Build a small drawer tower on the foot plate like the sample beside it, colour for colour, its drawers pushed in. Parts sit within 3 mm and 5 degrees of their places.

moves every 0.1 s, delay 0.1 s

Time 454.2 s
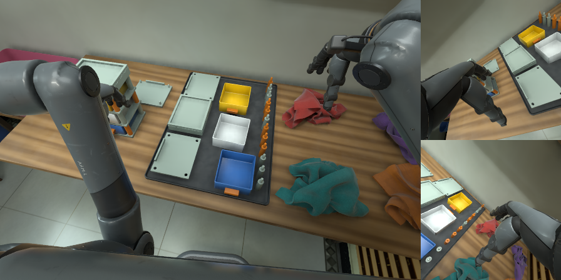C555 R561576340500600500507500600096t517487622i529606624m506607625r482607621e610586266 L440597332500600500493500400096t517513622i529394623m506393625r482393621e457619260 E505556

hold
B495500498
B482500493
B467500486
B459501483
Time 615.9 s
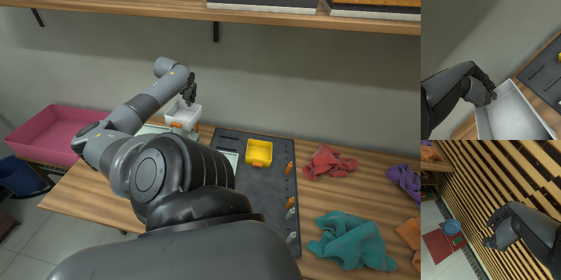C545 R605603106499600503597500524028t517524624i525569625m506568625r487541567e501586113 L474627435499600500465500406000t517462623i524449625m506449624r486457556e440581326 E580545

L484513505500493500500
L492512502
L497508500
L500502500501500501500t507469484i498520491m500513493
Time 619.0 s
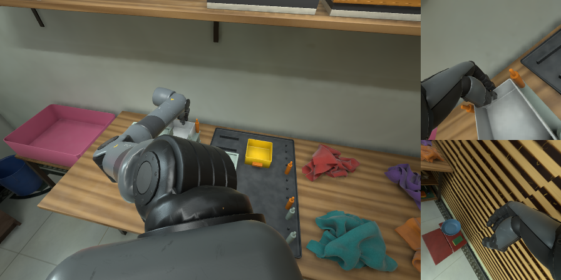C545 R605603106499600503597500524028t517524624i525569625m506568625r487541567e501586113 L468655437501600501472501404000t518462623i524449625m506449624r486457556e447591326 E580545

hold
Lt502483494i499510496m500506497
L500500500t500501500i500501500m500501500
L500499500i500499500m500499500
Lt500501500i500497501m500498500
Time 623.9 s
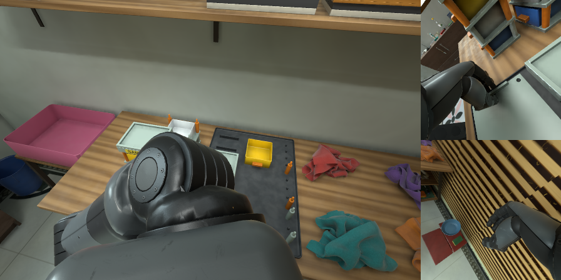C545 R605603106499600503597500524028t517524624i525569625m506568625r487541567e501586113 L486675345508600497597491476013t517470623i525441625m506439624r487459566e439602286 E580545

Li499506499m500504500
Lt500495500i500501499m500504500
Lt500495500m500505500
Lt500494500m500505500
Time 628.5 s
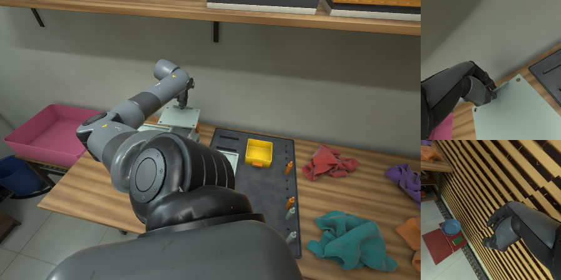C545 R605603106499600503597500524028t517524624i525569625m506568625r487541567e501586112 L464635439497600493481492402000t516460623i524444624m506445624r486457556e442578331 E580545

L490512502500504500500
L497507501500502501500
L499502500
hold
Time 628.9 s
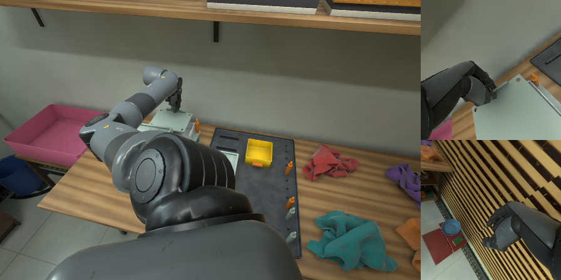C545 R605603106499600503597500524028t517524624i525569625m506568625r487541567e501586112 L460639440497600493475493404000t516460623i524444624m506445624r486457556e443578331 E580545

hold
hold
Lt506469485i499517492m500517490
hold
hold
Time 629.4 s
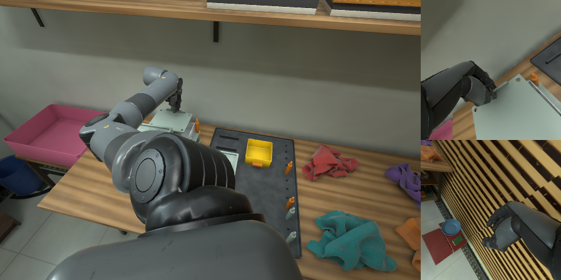C545 R605603106499600503597500524028t517524624i525569625m506568625r487541567e501586112 L460639439496600494475493404000t516461623i524444624m506445624r486457556e443578331 E580545

hold
hold
L500499499
L500499499499500500500
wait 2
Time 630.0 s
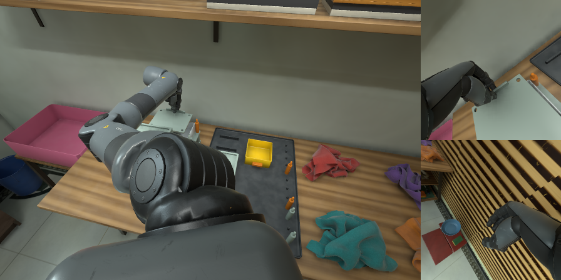C545 R605603106499600503597500524028t517524624i525569625m506568625r487541567e501586112 L459639439496600493475492404000t516461623i524444624m506445624r486457556e443578331 E580545

hold
L510500497501502497500
L518501494502503495500
L519503494
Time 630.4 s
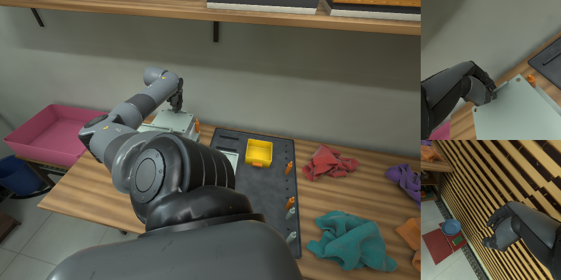C545 R605603106499600503597500524028t517524624i525569625m506568625r487541567e501586112 L464639438500600494472495404000t516461623i524444624m506445624r486457556e443580330 E580545

L515503495500501498500
L509502498
hold
hold
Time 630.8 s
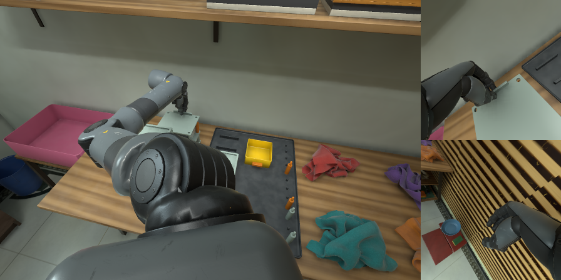C545 R605603106499600503597500524028t517524624i525569625m506568625r487541567e501586112 L468641437502600495471495404000t516461623i524444624m506445624r486457556e443581329 E580545

L500499500
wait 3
L500500500
L500501500
L500503500
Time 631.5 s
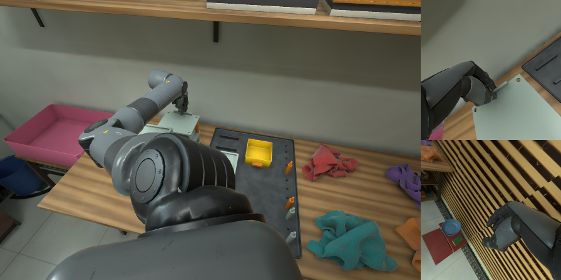C545 R605603106499600503597500524028t517524624i525569625m506568625r487541567e501586112 L468641437502600495471495404000t516461623i524444624m506445624r486457556e443581329 E580545

L500505500
L500505499
L500505499
L500506500
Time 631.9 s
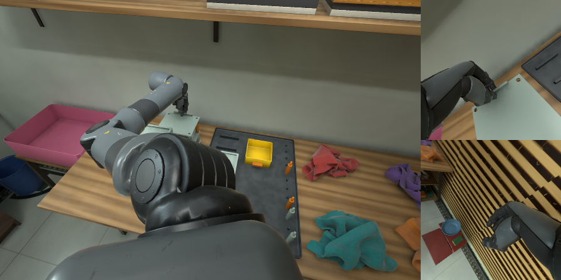C545 R605603106499600503597500524028t517524624i525569625m506568625r487541567e501586112 L468642437502600495471495404000t516461623i524444624m506445624r486457556e443582329 E580545

L499506500
L500505500
L500505500
L500505500
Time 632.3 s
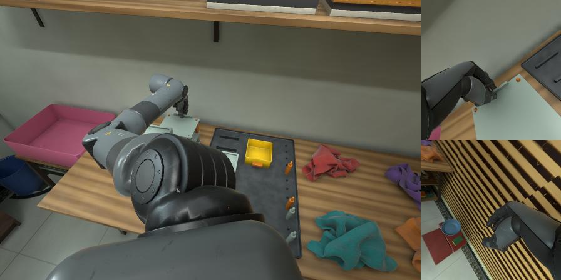C545 R605603106499600503597500524028t517524624i525569625m506568625r487541567e501586112 L468645437502600494471495404000t516461623i524444624m506445624r486457556e444583329 E580545

L500505499
L500504499
L500502500
hold
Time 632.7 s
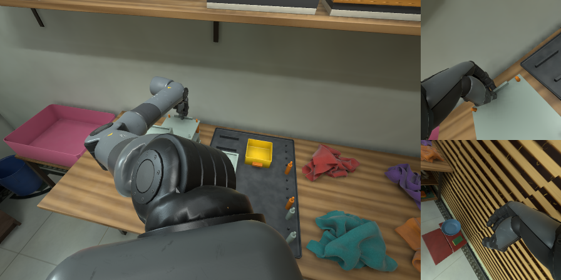C545 R605603106499600503597500524028t517524624i525569625m506568625r487541567e501586113 L468647437502600495471495404000t516461623i524444624m506445624r486457556e445584330 E580545

hold
Lt505476490i499512495m500513493
L500500500t502492497i500504498m500505498
L500499500t500501500i500499500m500499500
Lt500501500i500499500
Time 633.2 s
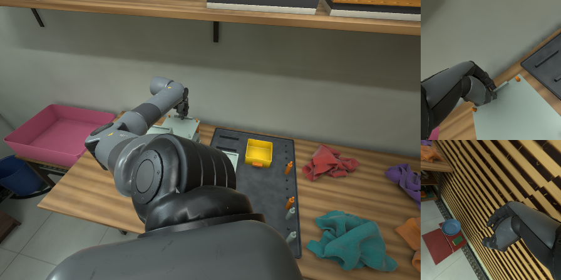C545 R605603106499600503597500524028t517524624i525569625m506568625r487541567e501586112 L468647437502600495471495404001t516462623i524444624m506445624r486457556e445583330 E580545

L500498500t500501500i500498500m500498500
L500496500t500501500i500498500m500498500
L500488499t500506500i501494500m500494500r500501502
L502479497501500500500t500512500i501489501m500489500r500501505
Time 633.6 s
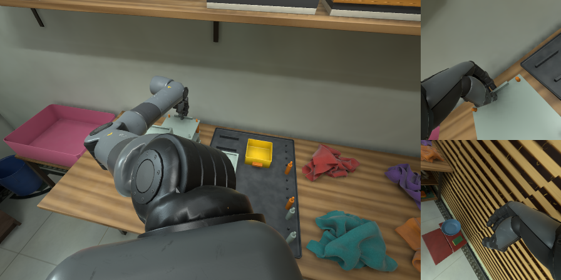C545 R605603106499600503597500524028t517524624i525569625m506568625r487541567e501586112 L468646437502600494471495404006t516464624i525441624m506442625r486457556e444583329 E580545

L508477490t500516500i501484501m500485500r500503506
L515481481i501489500r500502506
L523487471r500501505e490511479
L528494464t501502500i500499500r500500504e492517474
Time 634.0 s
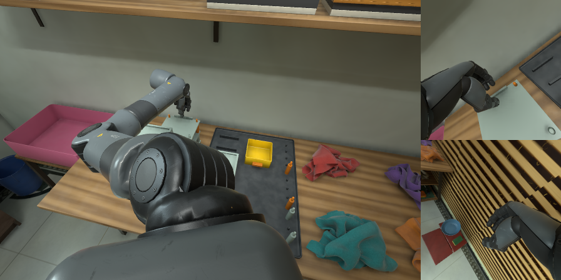C545 R605603106499600503597500524028t517524624i525569625m506568625r487541567e501586112 L473637431501600496471496404036t516479624i526427625m506427625r487460563e439583322 E580545

L532500460500499500500
L534504458r500500502
L534507457500500500500
L534508457500500500500
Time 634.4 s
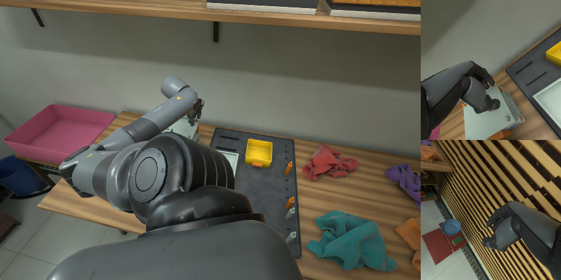C545 R605603106499600503597500524028t517524624i525569625m506568625r487541567e501586112 L487637413501600496472497404037t517480624i526426625m506426625r487460566e436589311 E580545

L534508458
L534508458500500500500
L534508458
L534508458500499500500
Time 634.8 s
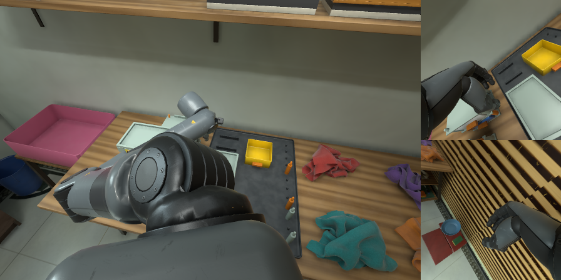C545 R605603106499600503597500524028t517524624i525569625m506568625r487541567e501586112 L501640395501600498473498404037t517480624i526426625m506426625r487460567e437596301 E580545

L534508458
L533508458500500500500e508512485
L533508458500500501500e508512487
L533509458e511514488
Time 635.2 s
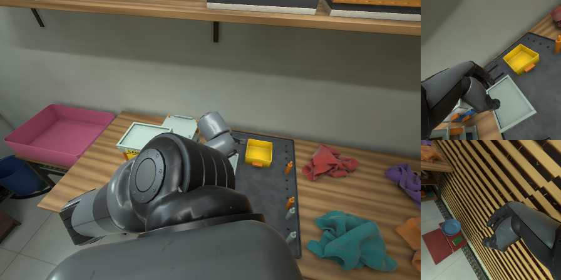C545 R605603106499600503597500524028t517524624i525569625m506568625r487541567e501586113 L516643376501600498474499403037t517480624i526426625m506426625r487460567e441602294 E580545

L534508458500500500500e513515488
L534508457e513512491
L534508457500499500500e512510497
L534508458e515512498
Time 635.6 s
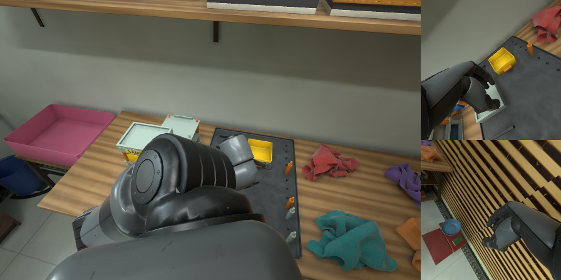C545 R605603106499600503597500524028t517524624i525569625m506568625r487541567e501586112 L531647357501600499474499403037t517480624i526426625m506426625r487460567e446607290 E580545

L534508458500500500500e518514498
L534508458500500500500e518513502
L534508458e521513504
L533508458500500501500e523513507
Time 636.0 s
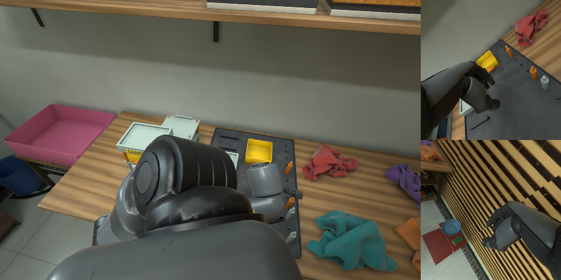C545 R605603106499600503597500524028t517524624i525569625m506568625r487541567e501586112 L546650339501600500475500403037t517480624i526426625m506426625r487460567e454613291 E580545

L533508457e527514508
L533508459500500500500e529515501
L531510462e529513503
L527512466500500500500e527509508
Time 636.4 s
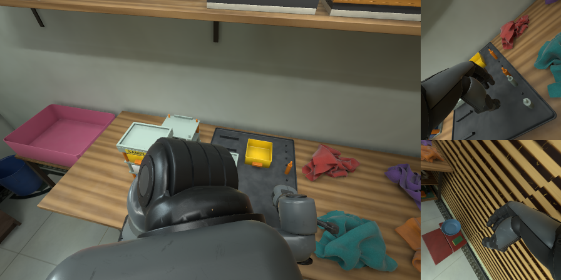C545 R605603106499600503597500524028t517524624i525569625m506568625r487541567e501586112 L561653320500600501476501403037t517480624i526426625m506426625r487460567e467619293 E580545

L517513478e518506505
L509513489e509503499
L503509496
hold
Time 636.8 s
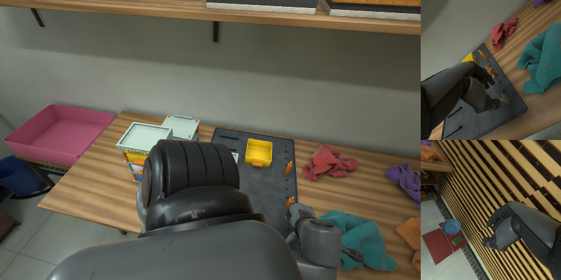C545 R605603106499600503597500524028t517524624i525569625m506568625r487541567e501586112 L568659312500600501476501403037t517480624i526426625m506426625r487460567e472621294 E580545

hold
hold
hold
L500511500500499500500t500494500i499507500m500506500
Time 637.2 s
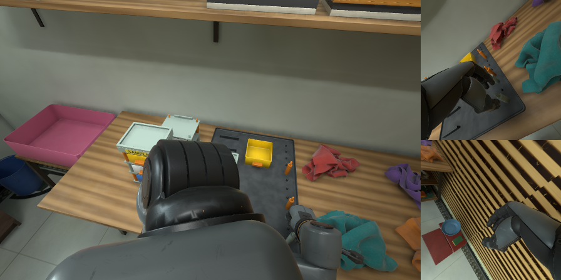C545 R605603106499600503597500524028t517524624i525569625m506568625r487541567e501586112 L567659312500600501476501403037t517480624i526426625m506426625r487460567e472621294 E580545

L499522500t500488500i499512500m500511500
L499524500t500488500i499513500m500512500
L500520500t500488500i499507500m500512500
L500514500t500496500i499507500m500505500
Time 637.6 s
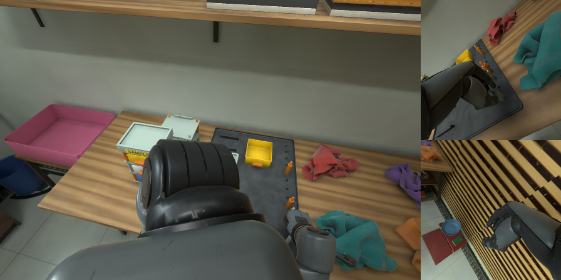C545 R605603106499600503597500524028t517524624i525569625m506568625r487541567e501586112 L567668312500600501477501403013t517468624i525438625m506438625r487460567e471621293 E580545

L500507500t500501500i500503500
L500503500t501489496i499508497m500504497r500500499
Lt503476491i499512495m500509495r500500497
Lt502479492i499510496m500507496
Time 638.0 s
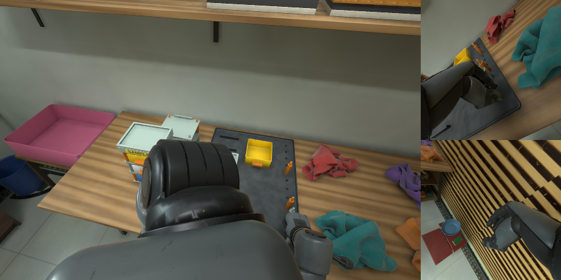C545 R605603106499600503597500524028t517524624i525569625m506568625r487541567e501586112 L567670312500600501477501403009t517467623i525441625m506441624r487460566e471621293 E580545

Lr500500497
L500496500i499511496m500507497r500500497
L500493500t503481492i499512495m500508496r500500497
L500491500t503480492m500509496r500500497
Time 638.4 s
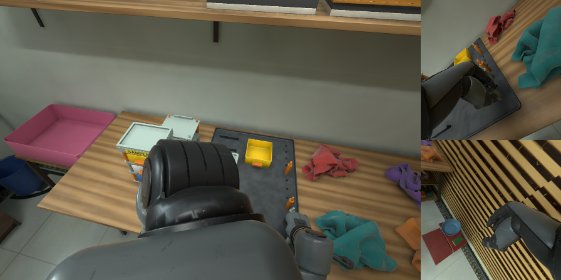C545 R605603106499600503597500524028t517524624i525569625m506568625r487541567e501586112 L568669312500600501477501403009t517466623i525440625m506441624r487460562e471621293 E580545

L500491500r500500497
L500494500i499513495
Lt503479492r500499498e500499504
Lr500499498
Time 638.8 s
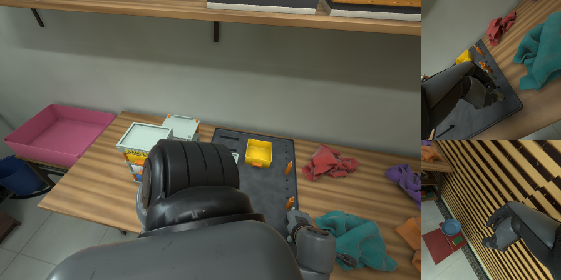C545 R605603106499600503597500524028t517524624i525569625m506568625r487541567e501586113 L567667312500600501477501403008t517466623i525440624m506441624r487460559e471621293 E580545

L500500501
hold
Lr500499499
hold
hold
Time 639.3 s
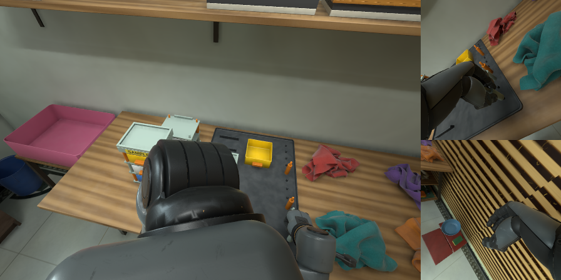C545 R605603106499600503597500524028t517524624i525569625m506568625r487541567e501586113 L567667312500600501477501403008t517466623i525440624m506441624r487458557e471621294 E580545

L498490502
L494481506
L486478516500499500500
L477480525
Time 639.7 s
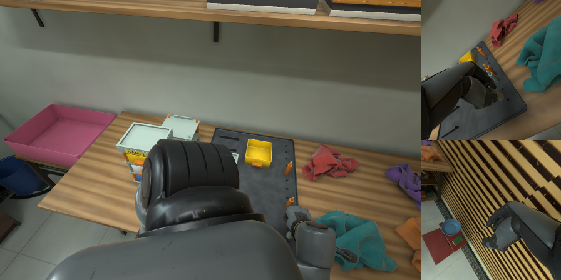C545 R605603106499600503597500524028t517524624i525569625m506568625r487541567e501586113 L564660315500600501477501403008t517466623i525440624m506441624r487458557e468620294 E580545

L470482533500499500500
L466485537500498500500t504477491i499514495m500510496r500499500e469484510
L465487538501498500500t504474489i499516494m500511495e468481509
L465487538501498500500t505471487i499517493m500513494e469479506
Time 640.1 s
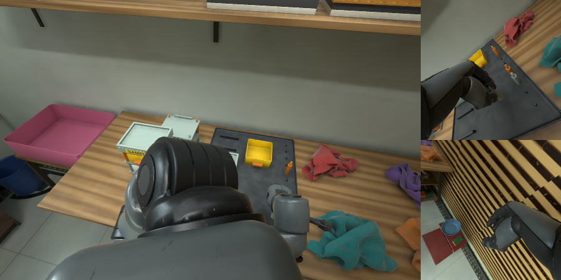C545 R605603106499600503597500524028t517524624i525569625m506568625r487541567e501586112 L548652333500600501480501402008t517465623i525440625m506441624r486457557e455613298 E580545

L465486539501498500500t505470486i499518492
L466487539501498500500
L465487538500497501500i499518493
L465487538500497501500t504471487e478479500
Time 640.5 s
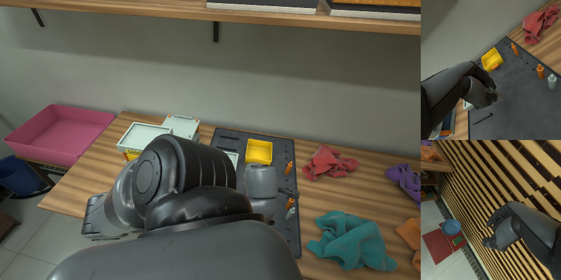C545 R605603106499600503597500524028t517524624i525569625m506568625r487541567e501586112 L535647348500600501483501402008t517465622i525441624m506441624r486457557e443604298 E580545

L465487539501498500500e479478500
L465487538501498500500t504473488i499517493m500512494e482480499
L465487538501497500500t504474489i499516493e485482499
L466486538t504475490m500511495e491490494
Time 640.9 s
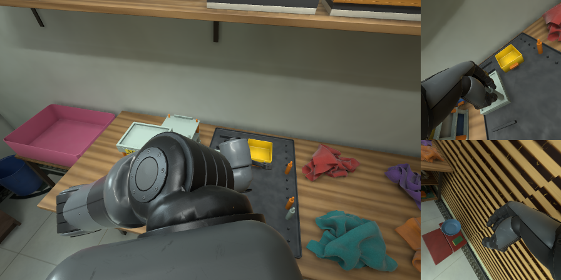C545 R605603106499600503597500524028t517524624i525569625m506568625r487541567e501586112 L518641367500600502486502401008t517465623i525441625m506441624r486457557e435595298 E580545

L466486539501498501500t504476490i499515494e501505486
L465487538501497501500e507511486
L465487538501497500500e508511492
L465488538501498500500e503504502
